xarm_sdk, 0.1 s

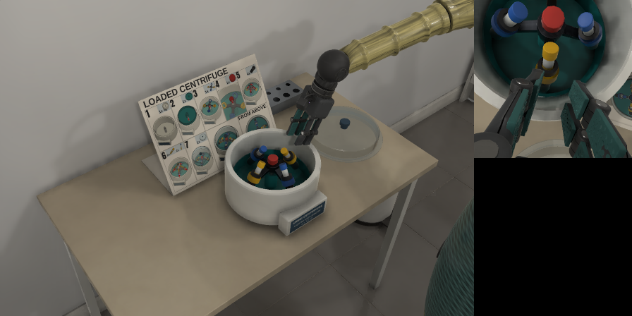R 686 -108 175, 17 27 -95, 92 -40 5, 34. Base. Camera 102 869 1146, 47 -56 -69, -76 -65 1
arm.set_servo_cartesian([685.9, -108.1, 175.1, 177.2, -18.5, 67.5])
arm.set_gripper_position(256)
base.move(0.0, 0.0, 0.0)

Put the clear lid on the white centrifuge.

arm.set_servo_cartesian([680.4, -149.4, 175.7, 175.7, -21.9, 59.3])
arm.set_gripper_position(363)
